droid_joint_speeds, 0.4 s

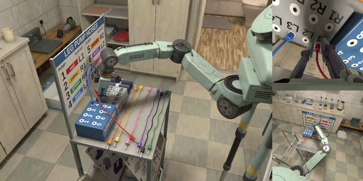R joints 47 108 -89 81 99 -80 15, 864 -46 88, 26 1 -96, -34 94 -8, 22. Torso joints 606. Camera 479 859 858, 17 -78 -60, -98 -20 -1

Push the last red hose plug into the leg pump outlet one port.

[0.23, 0.05, 0.19, 0.23, 0.14, -0.17, 0.14, 0.82, -0.003]
